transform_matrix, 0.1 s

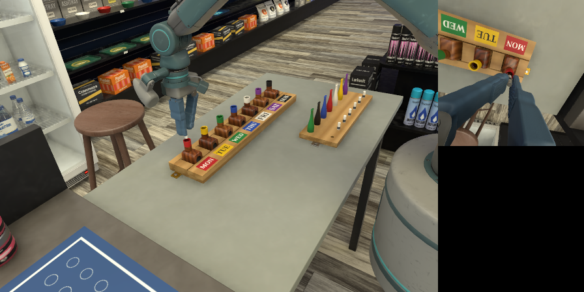R 617 291 118, -1 4 -100, -28 96 4, 7. Base. Camera -75 642 559, 69 -47 -55, -60 -80 -8
matrix: -0.960 -0.279 -0.013 0.617 -0.279 0.959 0.039 0.291 0.002 0.041 -0.999 0.118; gripper: 0.007
base: 0.000 0.000 0.000

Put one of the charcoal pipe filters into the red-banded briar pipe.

matrix: -0.960 -0.279 -0.008 0.616 -0.279 0.960 0.035 0.291 -0.002 0.036 -0.999 0.105; gripper: 0.000
